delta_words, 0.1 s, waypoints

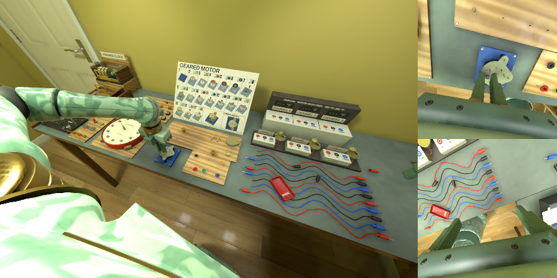R 526 297 128, 0 100 0, 87 0 -49, 110. L -204 478 371, 0 100 0, 94 0 -33, 11. Base. Camera 529, 0 74 67, 100 0 0

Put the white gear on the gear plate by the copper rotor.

R right 0 L right 8 up 11 near 4 tipaway 0 B501500500
